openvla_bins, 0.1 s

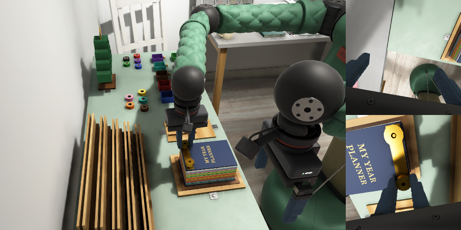R 36 83 850, -1 78 62, -98 12 -17, 23. L 184 132 524, 0 78 62, -16 -62 77, 110. Camera 684, 1 -78 -62

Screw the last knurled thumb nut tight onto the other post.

128 128 128 128 97 104 87 128 128 128 128 128 128 255
